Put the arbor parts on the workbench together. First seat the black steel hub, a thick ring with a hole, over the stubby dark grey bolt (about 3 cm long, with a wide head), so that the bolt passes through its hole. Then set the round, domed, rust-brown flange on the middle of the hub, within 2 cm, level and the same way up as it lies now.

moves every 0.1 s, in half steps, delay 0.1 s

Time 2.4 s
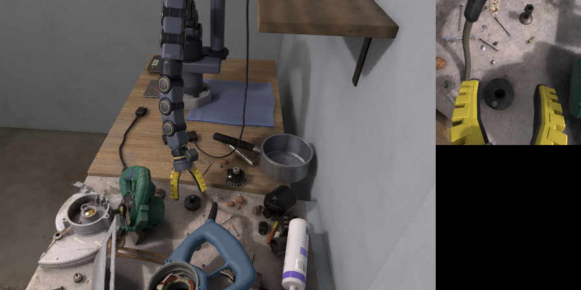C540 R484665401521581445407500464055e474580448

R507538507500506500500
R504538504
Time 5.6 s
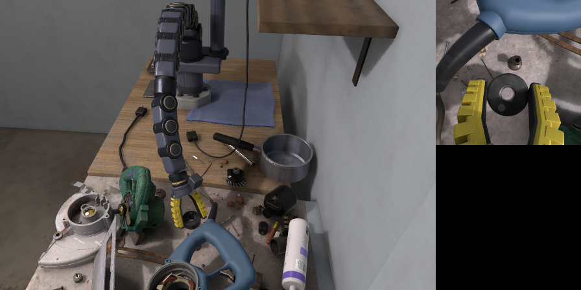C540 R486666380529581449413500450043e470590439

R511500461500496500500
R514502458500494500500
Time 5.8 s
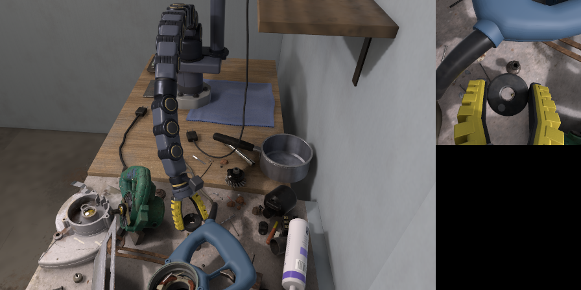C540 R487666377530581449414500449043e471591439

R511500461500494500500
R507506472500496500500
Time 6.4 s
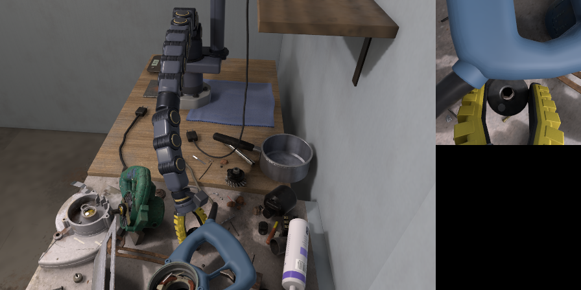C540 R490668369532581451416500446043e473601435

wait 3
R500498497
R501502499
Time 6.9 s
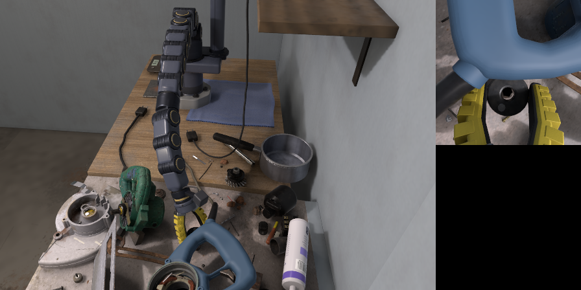C540 R490668369532581450416500446043e472601435

R501506499
R500510500
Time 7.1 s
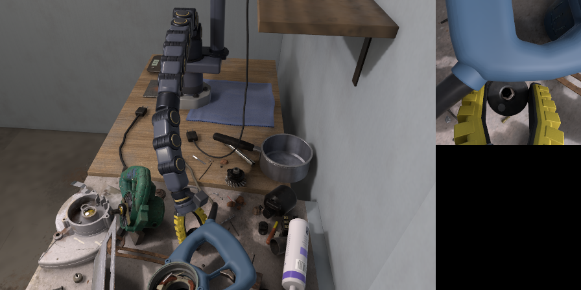C540 R490668368532581450416500446043e473602435

R499512501
R499512501
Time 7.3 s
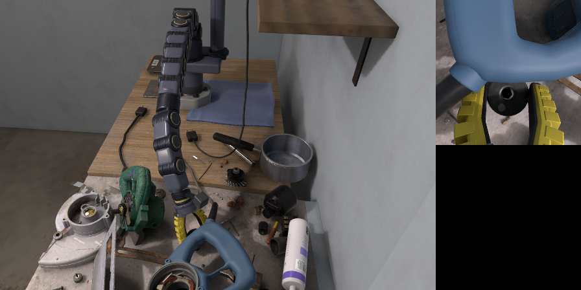C540 R490669368532581450416500446043e473603435

R500512500
R501512501
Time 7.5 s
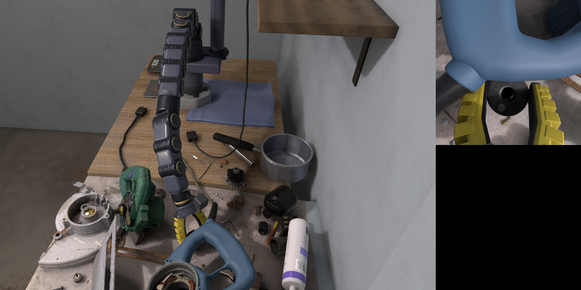C540 R490670368532581450416500446043e473604435

R501510501
R500508500
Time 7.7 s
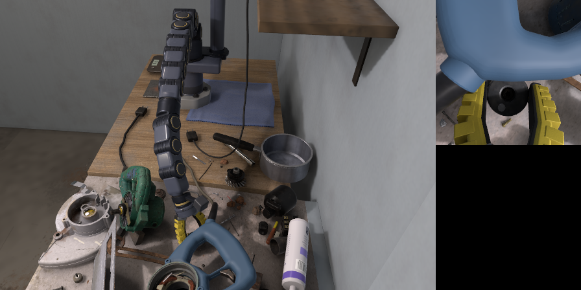C540 R490672369532581451416500446043e473606435

R499510499
R499510499
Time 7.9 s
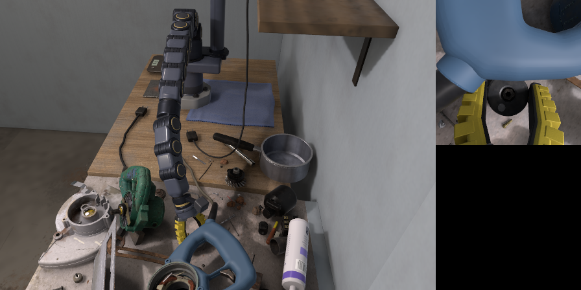C540 R490673369532581451416500446043e473607435

R500508500
R500506500
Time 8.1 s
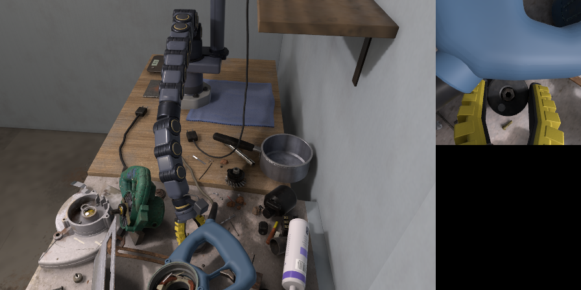C540 R490674369532581451416500446043e473608435

R500506500
R500498500
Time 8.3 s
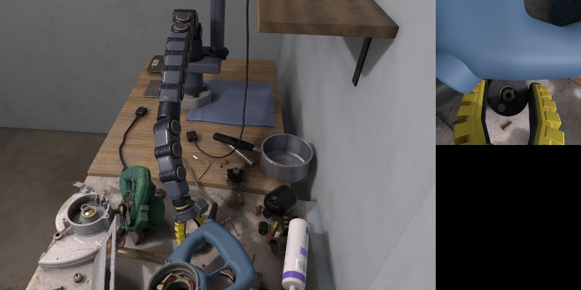C540 R490675369532581450416500446043e473609435

hold
hold
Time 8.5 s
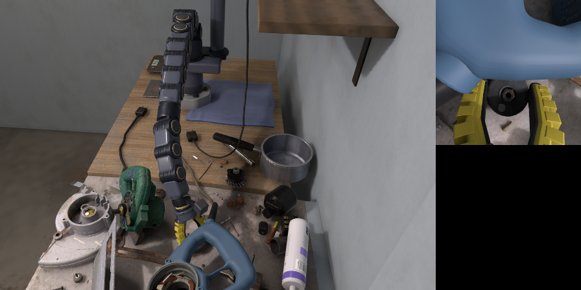C540 R490675369532581450416500446043e473608435

hold
hold
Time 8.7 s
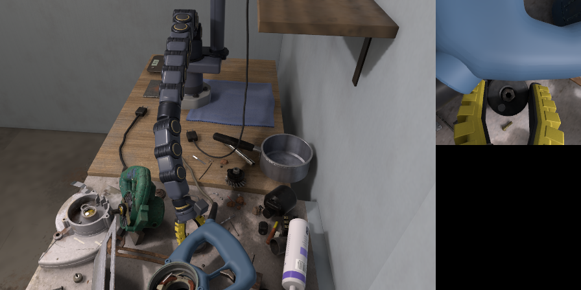C540 R490675369532581451416500446043e473608435

hold
R500500500500500500512
hold
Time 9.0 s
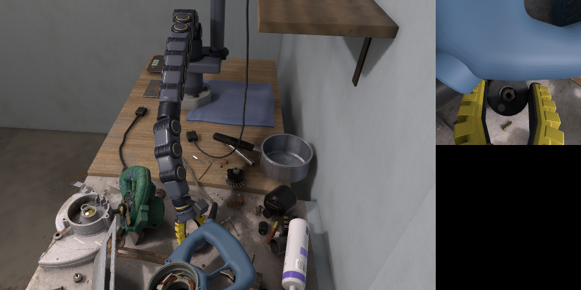C540 R490675369532581450416500446043e473608435

hold
hold
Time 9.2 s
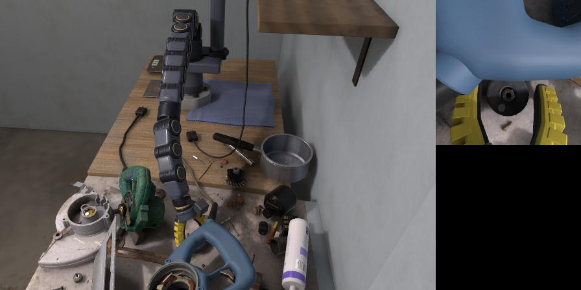C540 R490675369532581450416500446054e473608435

R495496507
R489488518
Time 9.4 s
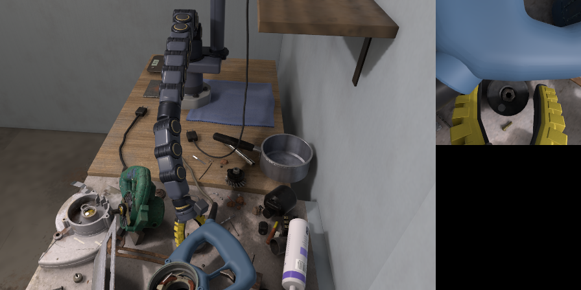C540 R490675369532581451416500446054e473608435

R484480533501504499500
R483476547503510495500
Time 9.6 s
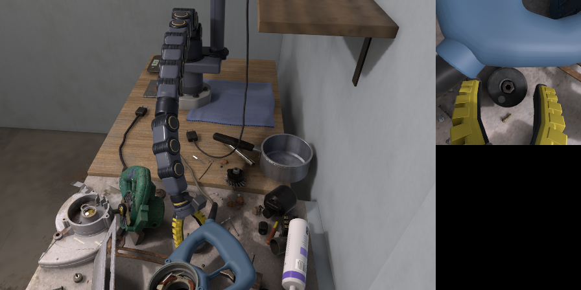C540 R488673371532581450416500446054e471605435

R481470557503514495500
R486470569507514496500
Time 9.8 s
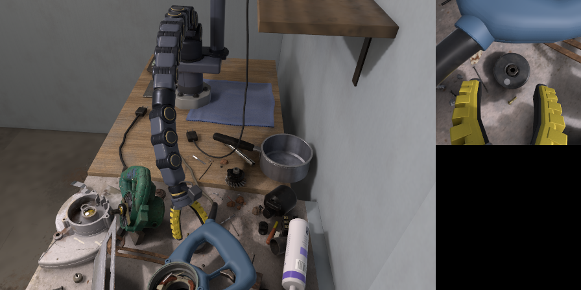C540 R486670377531581450413502450054e469598437

R490472579509512495500
R487476581509512495500
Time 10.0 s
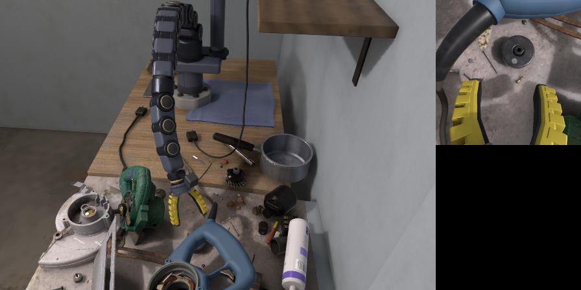C540 R485666385530582450411505455054e469590440

R481482581509512498500
R474490582507512499500
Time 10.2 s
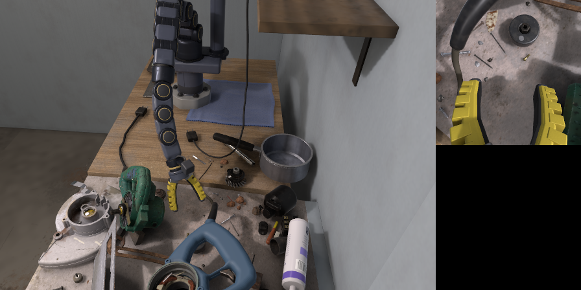C540 R483664394528583452409507459054e469583445

R463498576506516500500
R454504563503522503500
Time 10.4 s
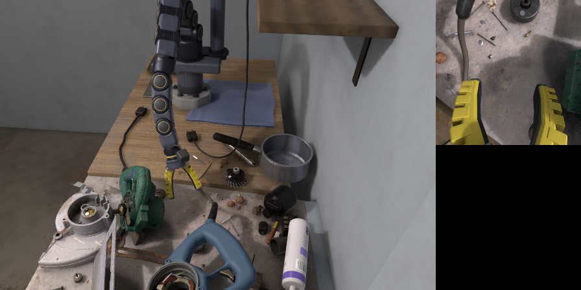C540 R479663403525584452407508465054e471579449

R450508550497524505500
R447510534493526507500e512508522
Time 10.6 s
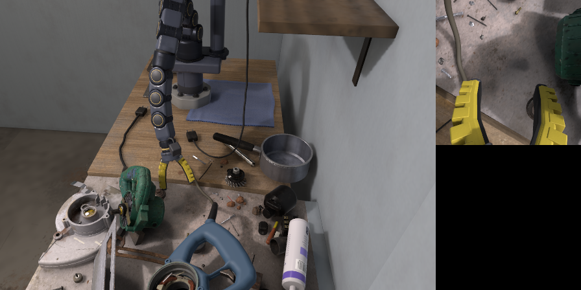C540 R475664408521585451405507471054e472577452

R451512520493526507500
R464508508494522505500
